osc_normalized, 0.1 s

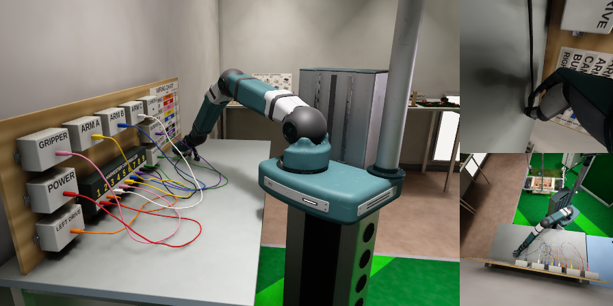R -16 -780 12, -58 -54 -60, 68 -73 0, 17, tips 15 24 124, 15 69 125, 6 43 74. Base. Camera 715 514 491, -59 -75 -31, -78 62 -1

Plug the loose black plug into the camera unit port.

[0.000, 0.000, 0.000, 0.000, 0.000, 0.000, 0.66, -0.001, 0.019, 0.000, 0.001, -0.013, 0.000, 0.000, 0.000, 0.000, 0.000, 0.000, 0.000]
